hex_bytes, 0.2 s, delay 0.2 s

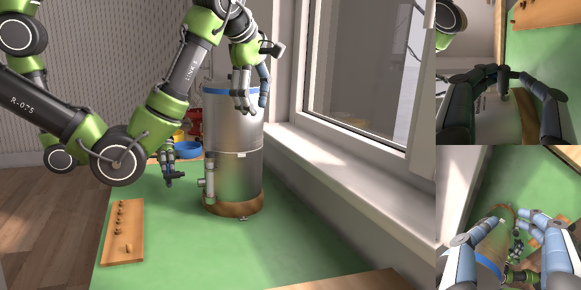R 80 122 690, 15 98 10, -64 17 -75, 32, tips 0 -25 145, 12 25 146, -12 24 147. L -151 368 882, 19 22 -96, -3 98 22, 34, tips 0 26 145, 12 -25 146, -12 -25 146. Base. Camera 452, 0 29 96, 100 1 0

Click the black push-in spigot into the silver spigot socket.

800800800800800800BE38008008008008008008008008007C589582A82A810814DA2800800800800800800800800800800800800
